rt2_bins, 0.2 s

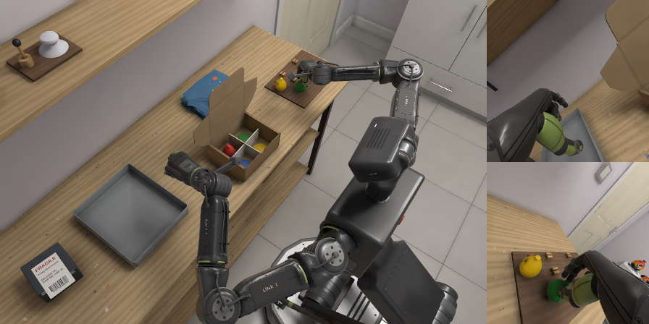R 512 -438 870, 18 -17 -97, 68 -69 25, 15, tips 15 32 124, 23 63 125, 6 61 126, -10 40 66, -22 39 59. L 528 254 999, 41 -5 -91, -90 11 -42, 49, tips 15 -3 124, 15 -90 125, 6 -43 74, -10 -40 66, -22 -39 60. Base. Camera -9 693 2015, 33 -47 -82, -80 -61 3

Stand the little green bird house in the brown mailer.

0 128 128 128 128 128 128 235 128 131 128 128 125 128 128 124 128 128 128 128 128 128 128 128 128 128 128 128 128 126 128 128 128 128 128 128 128 128 128 128 128 128 128 128 128 128 128 128
